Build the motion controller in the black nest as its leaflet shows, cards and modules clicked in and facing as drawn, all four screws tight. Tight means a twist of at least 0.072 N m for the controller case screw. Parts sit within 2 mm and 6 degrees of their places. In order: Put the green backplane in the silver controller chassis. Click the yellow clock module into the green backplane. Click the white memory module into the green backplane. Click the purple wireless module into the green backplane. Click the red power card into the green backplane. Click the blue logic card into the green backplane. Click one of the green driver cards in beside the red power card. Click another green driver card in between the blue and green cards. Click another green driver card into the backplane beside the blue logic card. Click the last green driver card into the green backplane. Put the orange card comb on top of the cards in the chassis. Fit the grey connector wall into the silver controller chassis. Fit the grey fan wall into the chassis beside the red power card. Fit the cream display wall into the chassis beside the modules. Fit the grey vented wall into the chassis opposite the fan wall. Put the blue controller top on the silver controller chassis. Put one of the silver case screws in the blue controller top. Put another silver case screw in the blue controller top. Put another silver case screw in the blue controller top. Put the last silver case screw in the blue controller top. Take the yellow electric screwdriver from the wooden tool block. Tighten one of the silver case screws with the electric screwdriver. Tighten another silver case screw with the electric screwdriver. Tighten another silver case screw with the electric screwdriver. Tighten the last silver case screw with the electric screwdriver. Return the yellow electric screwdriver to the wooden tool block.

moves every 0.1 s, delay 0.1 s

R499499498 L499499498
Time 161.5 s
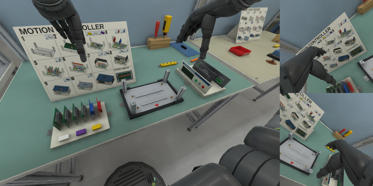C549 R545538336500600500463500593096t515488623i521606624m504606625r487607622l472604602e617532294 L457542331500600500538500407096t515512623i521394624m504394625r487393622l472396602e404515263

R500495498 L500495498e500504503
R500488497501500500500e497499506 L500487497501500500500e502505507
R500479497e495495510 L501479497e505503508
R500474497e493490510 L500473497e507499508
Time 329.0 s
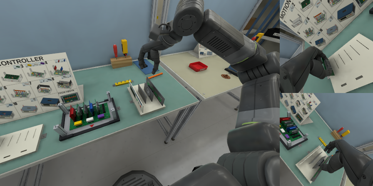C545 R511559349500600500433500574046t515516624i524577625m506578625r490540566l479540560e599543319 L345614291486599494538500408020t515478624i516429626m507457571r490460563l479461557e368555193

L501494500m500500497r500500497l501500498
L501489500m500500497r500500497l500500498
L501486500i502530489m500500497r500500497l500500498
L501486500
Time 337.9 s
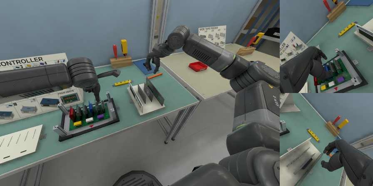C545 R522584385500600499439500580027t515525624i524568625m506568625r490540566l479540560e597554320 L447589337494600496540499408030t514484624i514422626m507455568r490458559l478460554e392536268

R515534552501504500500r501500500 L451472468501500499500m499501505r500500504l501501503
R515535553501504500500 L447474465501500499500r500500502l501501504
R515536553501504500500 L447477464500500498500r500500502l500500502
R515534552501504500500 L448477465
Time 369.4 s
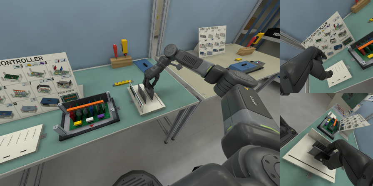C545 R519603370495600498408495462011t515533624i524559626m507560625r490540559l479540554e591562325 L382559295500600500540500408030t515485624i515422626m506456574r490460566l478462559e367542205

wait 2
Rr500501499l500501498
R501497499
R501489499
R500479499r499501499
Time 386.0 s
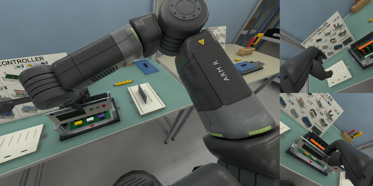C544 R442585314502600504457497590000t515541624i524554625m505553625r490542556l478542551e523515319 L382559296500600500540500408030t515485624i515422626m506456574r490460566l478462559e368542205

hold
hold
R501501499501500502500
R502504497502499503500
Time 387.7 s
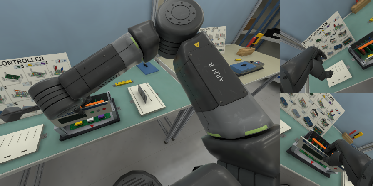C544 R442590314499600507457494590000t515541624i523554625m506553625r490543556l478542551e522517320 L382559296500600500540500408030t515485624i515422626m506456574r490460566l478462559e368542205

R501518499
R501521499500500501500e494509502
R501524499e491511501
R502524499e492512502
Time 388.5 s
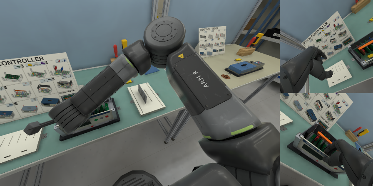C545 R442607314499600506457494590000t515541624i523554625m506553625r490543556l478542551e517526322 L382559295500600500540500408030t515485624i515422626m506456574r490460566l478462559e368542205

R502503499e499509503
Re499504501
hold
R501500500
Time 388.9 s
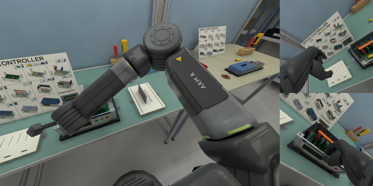C545 R442608314498600507457493590000t515541624i523554625m506553625r490543556l478542551e517528323 L382559295500600500540500408030t515485624i515422626m506456574r490460566l478462559e368542205

hold
Rt500511496i499494498m500495497
Rt501500500i500499500m500499500
Rt500499500i500501500m500501500
Rt500499500i500502500m500502500
Rt500499500i500502500m500502500
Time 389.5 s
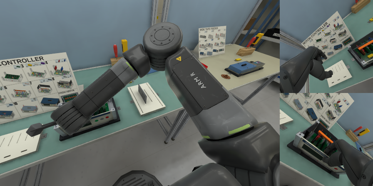C545 R442608314499600507457493590001t515539625i523556625m506555626r490543556l478542551e517528323 L382559295500600500540500408030t515485624i515422626m506456574r490460566l478462559e368542205

Rt500498500i500503500m500503500
Rt500493500i500506500m500506500r500498503l500499503
Rr500497504
Ri500502501r500498507l501498506
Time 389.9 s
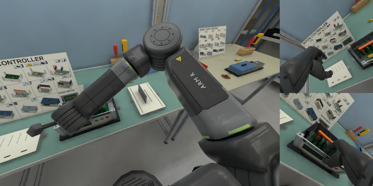C545 R442608314499600506457494590012t515534625i523561625m506561626r490541559l478541553e517528323 L382559295500600500540500408030t515485624i515422626m506456574r490460566l478462559e368542205

Ri501500500l500499504
R501494500r500500504l500500503
R501486500r500500502l500500502
R503475500r500500502
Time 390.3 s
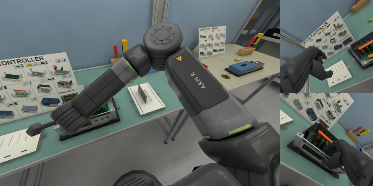C545 R442606314499600506457494590014t515532625i524561625m506562626r490540564l478540558e518527323 L382559295500600500540499408030t515485624i515422626m506456574r490460566l478462559e368542205

R505467501500498500500
R510465506500494500500r500500501l501500501e523480501
R518468513500489500500e536482505
R528478522500482500500e554492513
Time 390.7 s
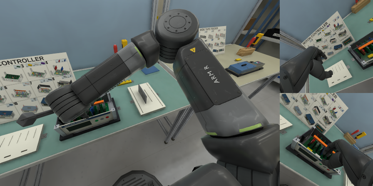C544 R446593316498600507449493586014t515532625i524561625m506562626r490540566l479540559e528519324 L382559296500600500540500408030t515485624i515422626m506456574r490460566l478462559e368542205

R539490530499475500500e571505517
R547499536499470500500e583514515
R550505538499468500500e584520508
R548507536499469500500e574517499
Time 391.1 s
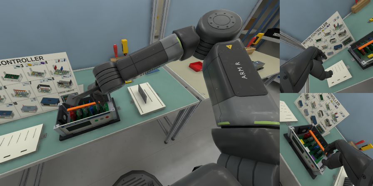C545 R463591330496600504420495560014t515532625i524561625m506562626r490540566l479540559e560524329 L382559295500600500540500408030t515485624i515422626m506456574r490460566l478462559e368542205

R542506532500473500500e557512493
R536504528500475500500
R534503527500477500500
R534504527500477500500e533536498
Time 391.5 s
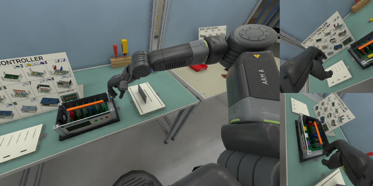C545 R478593342495600502404495528015t515532625i524561625m506562626r490540566l479540559e580530326 L382559295500600500540500408030t515485624i515422626m506456574r490460566l478462559e367542205

R535505527500476500500e529546499 Le500499499
R540506530500474500500e522551499
R544507533500471500500e513543499
R544508533500471500500
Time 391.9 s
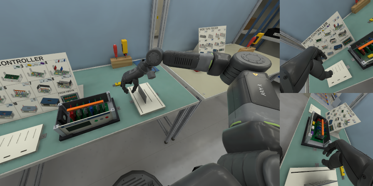C545 R494596355495600500400495492015t515532625i524561625m506562626r490540566l479540559e589549325 L382559295500600500540500408030t515485624i515422626m506456574r490460566l478462559e367542204

R539509530500473500500
R528511522500480500500
R516512512500488499500
R507509504501494499500
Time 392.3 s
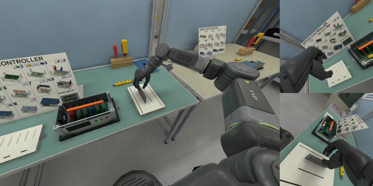C545 R506601364494600497407494464015t515532625i524561625m506562626r490540566l479540559e588555326 L382559295500600500540500408030t515485624i515422626m506456574r490460566l478462559e367542204

hold
hold
hold
hold
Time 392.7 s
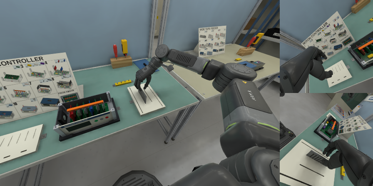C545 R507602364495600498408494462015t515532625i524561625m506562626r490540566l479540559e587556327 L382559295500600500540500408030t515485624i515422626m506456574r490460566l478462559e367542204

hold
R499499499
hold
hold
hold
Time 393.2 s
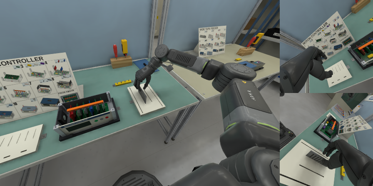C545 R506602364495600498408494462015t515532625i524561625m506562626r490540566l479540559e587556327 L382559295500600500540499408030t515485624i515422626m506456574r490460566l478462559e367542204

R502505500
R502511501
R502513501
R501511500500500501500
R501510499
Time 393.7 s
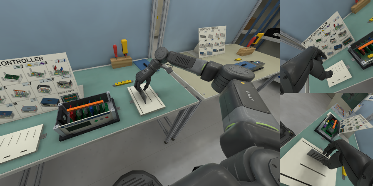C545 R507606365495600498408494462015t515532625i524561625m506562626r490540566l479540559e587558327 L382559295500600500540499408030t515485624i515422626m506456574r490460566l478462559e367542204

R501509499
R501504499e500498500
hold
hold
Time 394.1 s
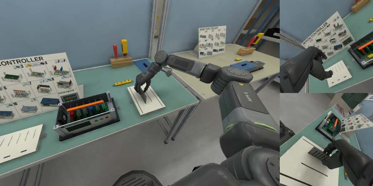C545 R507610365494600498408494462015t515532625i524561625m506562626r490540566l479540559e587558327 L382559295500600500540500408030t515485624i515422626m506456574r490460566l478462559e367542204

Rt500504500i500498501m500497500
Rt500506500i500496501m500494500
Rt500506500i500495500
Rt500506499i500492499m500494499
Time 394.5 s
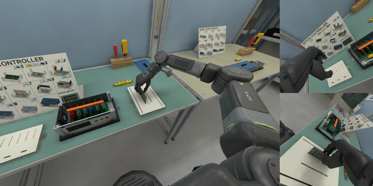C545 R507610365494600498408494462007t515536625i524559626m506558626r490540566l479540559e587558327 L382559295500600500540499408030t515485624i515422626m506456574r490460566l478462559e367542204

Rt500506500i500493500m500494500
Rt500503500i499497500m500499500
Rt501509497i498497498m500497498r500500499
Rt502517492i497493495m500494495r500500497l500500497
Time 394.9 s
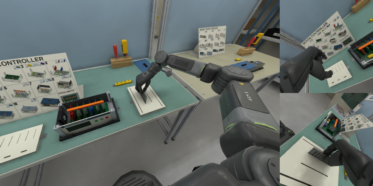C545 R507609365494600498408494462000t515539625i524553627m506554626r490540566l479540559e587558327 L382559295500600500540500408030t515485624i515422626m506456574r490460566l478462559e367542204

Rt503522490i498491494m500491494
R500493500t503519491r500500497
R500486499t502519492i498489496m499490495r500500497l501501498
R500483499l501501498
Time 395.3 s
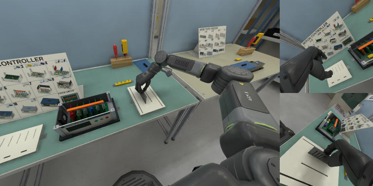C545 R507608365494600498408494462000t515542624i524554625m507554624r490540562l479540556e587557327 L382559295500600500540499408030t515485624i515422626m506456574r490460566l478462559e367542204

R501484499r500500497l500501498
R501489499
Rr500501497l500500498
hold
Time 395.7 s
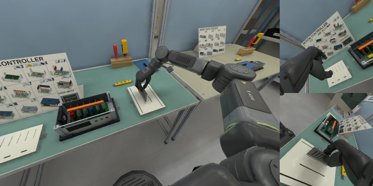C545 R507603365494600498408494462000t515541624i524554625m507554624r490540559l479541554e587556327 L382559295500600500540500408030t515485624i515422626m506456574r490460566l478462559e367542204

Rr500501498l500501498
hold
R500494499
R498485498r499501499l500500499
R489476493
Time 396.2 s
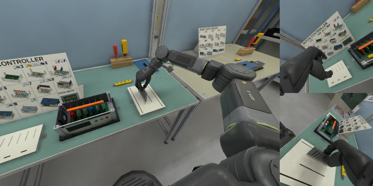C545 R506602365494600498408494462000t515541624i524554625m507554624r490541557l478542552e587555327 L382559295500600500540499408030t515485624i515422626m506456574r490460566l478462559e367542204

R474472484
R460471477e483485507
R451473472501501500500e478483508
R446476469501501501500e473485509
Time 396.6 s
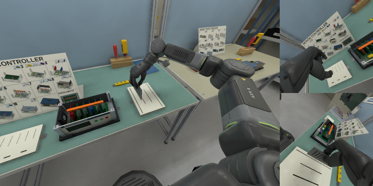C545 R494591358494600498408494462000t515541624i524554625m507554624r490542556l478542551e580549329 L382559295500600499540499408030t515485624i515422626m506456574r490460566l478462559e367542204

R446478469e468485509
R448483470e466487508
R452487472501501501500e467488506
R464498478
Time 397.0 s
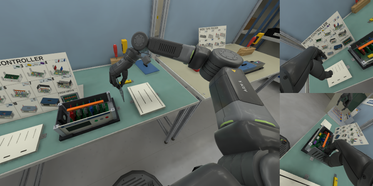C545 R472583346494600499407494463000t515541624i524554625m507554624r490542556l478542551e567544333 L382559295500600500540499408030t515485624i515422626m506456574r490460566l478462559e368542204

R481509488
R495513496
R501507499
hold
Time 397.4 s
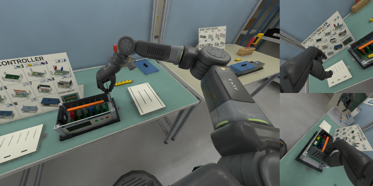C545 R464586342493600499407494464000t515541624i524554625m507554624r490542556l478542551e563545334 L382559295500600500540499408030t515485624i515422626m506456574r490460566l478462559e368542205

hold
hold
R501500500
R502501500500500501500
